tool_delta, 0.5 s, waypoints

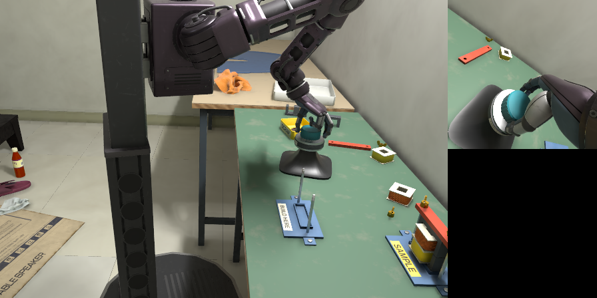R 271 425 992, -1 100 -1, 96 0 -28, 65, tips 12 0 104, 20 78 105, 5 78 106, -9 34 55, -18 33 50. Base. Camera 1338, 2 44 90, 100 -4 0

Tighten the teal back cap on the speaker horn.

R501500500500501379499t500500500i500500500m500500500r500500499l500500500 B500500500
